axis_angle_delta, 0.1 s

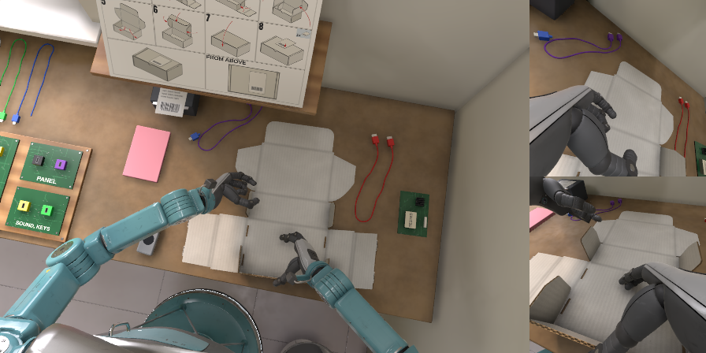R 356 -237 43, -25 59 -77, 94 -5 -34, 96, tips 15 -17 120, 22 110 122, 4 111 123. L 515 -150 98, -1 -95 -33, -72 -22 66, 39, tips 15 -10 115, 15 -84 116, 6 -44 74. Base. Camera 292 -204 1286, 22 3 -98, 14 -99 0

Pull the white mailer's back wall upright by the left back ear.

right position: -1.2 0.1 -2.0; rotation: 0.04 1.00 0.00 6.1; thumb: 0.1 0.0 0.0; index: 0.0 0.0 0.0; middle: -1.3 0.1 0.2
left position: 0.1 -0.1 -3.4; rotation: -0.42 0.65 0.64 1.8; gripper: 3.8; thumb: 0.0 0.0 0.0; index: 0.0 0.0 0.0; middle: 0.0 0.0 0.0
base: 0.0 0.0 0.0
